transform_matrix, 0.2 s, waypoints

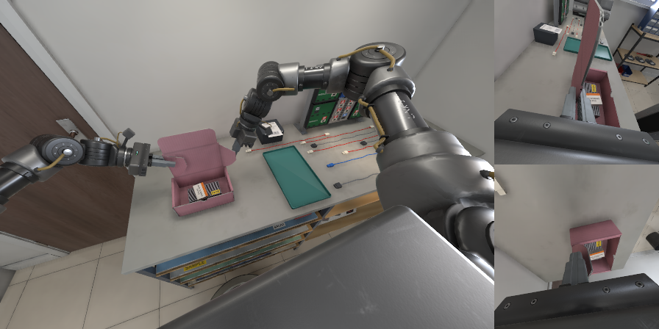R 557 -159 152, 2 43 -90, -100 7 1, 0. L 590 66 160, -11 -88 -47, -99 13 0, 6. Base. Camera 121 -31 604, 60 -25 -76, -39 -92 0
right matrix: -0.063 -0.998 0.022 0.557 -0.899 0.066 0.432 -0.159 -0.433 0.008 -0.901 0.152; gripper: 0.000
left matrix: -0.057 -0.992 -0.112 0.590 -0.466 0.125 -0.876 0.066 0.883 0.002 -0.469 0.160; gripper: 0.006
base: 0.000 0.000 0.000

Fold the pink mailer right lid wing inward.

right matrix: -0.060 -0.998 0.026 0.532 -0.883 0.066 0.464 -0.123 -0.465 0.005 -0.885 0.160; gripper: 0.001
left matrix: -0.074 -0.992 -0.103 0.589 -0.467 0.125 -0.875 0.063 0.881 -0.017 -0.472 0.159; gripper: 0.000
